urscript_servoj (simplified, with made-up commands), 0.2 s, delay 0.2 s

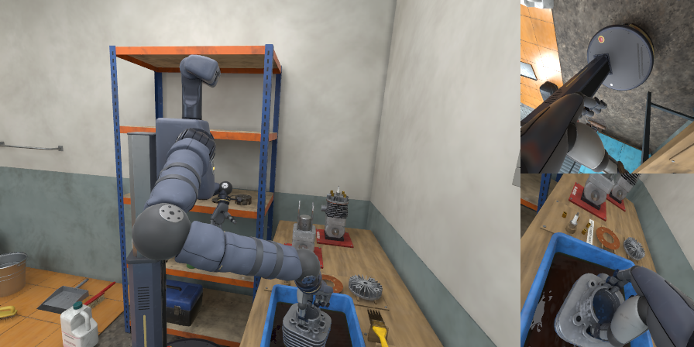R joints -27 70 2 105 94 -42 -49, 383 -401 110, -1 0 -100, 70 72 -1, 57, tips 16 14 125, 25 85 126, 6 86 126, -10 42 56, -22 41 51. L joints -39 14 9 136 54 -102 136, 199 148 119, 26 -88 -41, 57 -20 80, 96, tips 15 12 123, 21 -106 124, 4 -106 125, -13 -107 122, -28 -104 102. Torso joints 827. Base. Camera 116 -969 602, 20 96 -18, 98 -19 5
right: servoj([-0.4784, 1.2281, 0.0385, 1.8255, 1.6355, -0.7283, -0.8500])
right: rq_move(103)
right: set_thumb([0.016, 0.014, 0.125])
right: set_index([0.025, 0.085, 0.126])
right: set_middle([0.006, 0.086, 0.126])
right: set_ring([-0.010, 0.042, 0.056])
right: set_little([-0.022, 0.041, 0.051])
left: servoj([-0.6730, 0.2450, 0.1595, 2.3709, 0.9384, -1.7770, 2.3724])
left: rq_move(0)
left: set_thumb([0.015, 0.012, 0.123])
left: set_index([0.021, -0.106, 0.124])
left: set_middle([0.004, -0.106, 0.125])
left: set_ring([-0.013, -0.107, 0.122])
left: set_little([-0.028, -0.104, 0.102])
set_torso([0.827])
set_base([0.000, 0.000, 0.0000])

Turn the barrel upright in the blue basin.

right: servoj([-0.3217, 1.2097, -0.0386, 1.7410, 1.7666, -0.9432, -1.1845])
right: rq_move(143)
right: set_thumb([0.019, 0.060, 0.108])
right: set_index([0.022, 0.059, 0.121])
right: set_middle([0.006, 0.061, 0.119])
right: set_ring([-0.011, 0.042, 0.057])
right: set_little([-0.021, 0.041, 0.052])
left: servoj([-0.6783, 0.2458, 0.1645, 2.3690, 0.9421, -1.7729, 2.3652])
set_base([0.000, 0.000, -0.0001])
